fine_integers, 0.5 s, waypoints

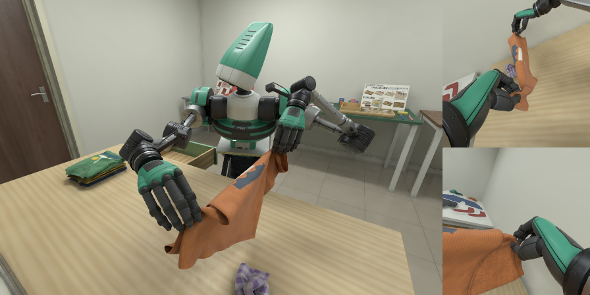R 791 -11 1032, 31 59 -74, 64 45 62, 0, tips 17 43 122, 21 59 126, 4 57 125, -12 53 122, -28 55 110. L 437 151 1035, 6 -21 -98, -99 14 -9, 0, tips 15 -47 121, 21 -59 126, 3 -55 124, -12 -52 122, -28 -54 109. Base. Camera 1064 102 1286, -90 -19 -38, -21 98 -1
79092,-1086,103184,11864,26420,11073,0,1691,4327,12155,2121,5891,12552,391,5706,12466,-1221,5264,12168,-2756,5491,10959,43656,15053,103515,19817,-23009,3027,0,1510,-4659,12145,2107,-5866,12568,346,-5487,12427,-1249,-5186,12173,-2761,-5381,10938,0,0,0

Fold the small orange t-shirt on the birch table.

79127,-1080,103233,11864,26416,11074,25,1693,5481,11678,2045,4757,12138,431,5338,12262,-1222,5329,12168,-2750,5487,10960,43641,15058,103526,19814,-23011,3028,0,1721,-5706,11642,2079,-4838,12216,394,-5126,12253,-1250,-5226,12174,-2750,-5425,10939,-12,1,0
